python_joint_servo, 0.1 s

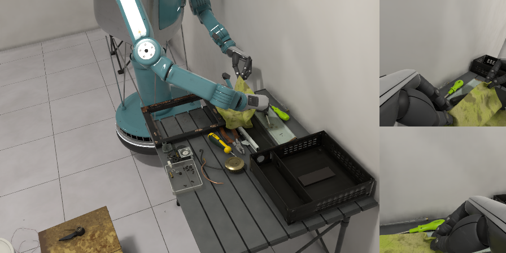R joints 49 33 -34 51 102 -49 -30, 612 -241 79, -14 63 -77, 97 25 2, 0, tips 17 42 125, 22 53 126, 4 46 124. L joints 21 8 -50 91 -22 -31 99, 486 -82 89, 19 -77 -61, -97 -24 0, 0, tips 13 -43 124, 22 -50 125, 5 -52 126. Torso joints 134. Camera 947 -1327 906, -39 68 -62, 90 43 -10
right.servo_j([0.853, 0.568, -0.601, 0.892, 1.788, -0.855, -0.525])
right.gripper.move(0.000)
right.move_thumb(0.017, 0.042, 0.125)
right.move_index(0.022, 0.053, 0.126)
right.move_middle(0.004, 0.046, 0.124)
left.servo_j([0.363, 0.134, -0.869, 1.594, -0.382, -0.546, 1.728])
left.gripper.move(0.000)
left.move_thumb(0.013, -0.043, 0.124)
left.move_index(0.022, -0.050, 0.125)
left.move_middle(0.005, -0.052, 0.126)
torso.move(0.134)

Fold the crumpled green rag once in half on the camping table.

right.servo_j([0.835, 0.585, -0.596, 0.921, 1.789, -0.851, -0.516])
right.move_thumb(0.020, 0.079, 0.104)
right.move_index(0.019, 0.026, 0.112)
right.move_middle(0.005, 0.035, 0.118)
left.servo_j([0.358, 0.126, -0.873, 1.602, -0.389, -0.565, 1.720])
left.move_thumb(0.020, -0.078, 0.105)
left.move_index(0.018, -0.028, 0.113)
left.move_middle(0.005, -0.039, 0.119)
